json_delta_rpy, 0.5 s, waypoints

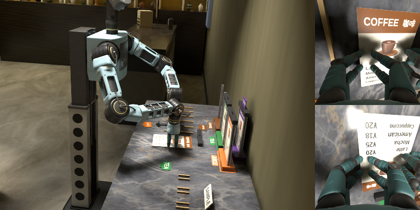R 418 -163 26, -1 22 -98, -6 97 22, 10, tips 19 -17 131, 19 8 129, -19 9 129, -19 -17 131. L 411 -45 26, 2 -22 -98, 7 -97 22, 17, tips 19 15 131, 19 -18 132, -19 -18 133, -19 15 131. Base. Camera 482 -1705 782, -9 94 -34, 99 12 5

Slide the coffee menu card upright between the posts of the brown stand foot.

{"right": {"position": {"x": -0.3, "y": 9.0, "z": 36.9}, "rotation": {"roll": 0.6, "pitch": 0.0, "yaw": 0.1}, "grip": 0.00, "thumb": {"thumb_x": 0.0, "thumb_y": 6.6, "thumb_z": -1.9}, "index": {"index_x": 0.0, "index_y": -1.3, "index_z": 0.1}, "middle": {"middle_x": 0.0, "middle_y": -1.4, "middle_z": 0.1}, "ring": {"ring_x": 0.0, "ring_y": 9.4, "ring_z": -2.8}}, "left": {"position": {"x": 0.6, "y": 2.1, "z": 37.1}, "rotation": {"roll": -0.5, "pitch": 0.0, "yaw": -0.6}, "grip": 0.01, "thumb": {"thumb_x": 0.0, "thumb_y": 0.7, "thumb_z": 0.0}, "index": {"index_x": 0.0, "index_y": 12.6, "index_z": -4.1}, "middle": {"middle_x": 0.0, "middle_y": 12.3, "middle_z": -4.1}, "ring": {"ring_x": 0.0, "ring_y": 0.0, "ring_z": -0.4}}, "base": {"forward": 0.0, "left": 0.1, "turn_left": 0.0}}
